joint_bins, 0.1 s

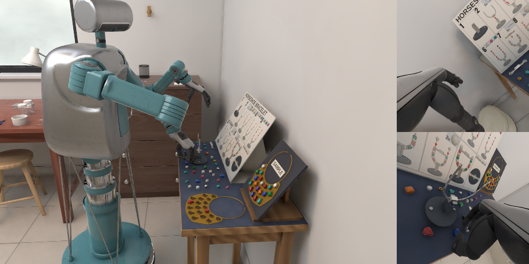R joints 81 16 -111 110 46 -105 148, 405 -104 14, 0 -1 -100, 69 -73 1, 10, tips 18 29 107, 17 65 108, 6 43 75. L joints 30 34 -10 126 30 -101 27, 479 279 158, 0 0 -100, -100 0 0, 96, tips 15 12 123, 21 -106 124, 4 -106 125. Torso joints 300. Base. Camera 360 -1212 581, 8 93 -36, 100 -8 2

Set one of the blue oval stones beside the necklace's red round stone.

127 127 128 127 127 128 128 28 128 128 128 128 128 128 128 128 128 128 128 128 128 128 128 128 255 128 128 128 128 128 128 128 128 128 128 128 128 128
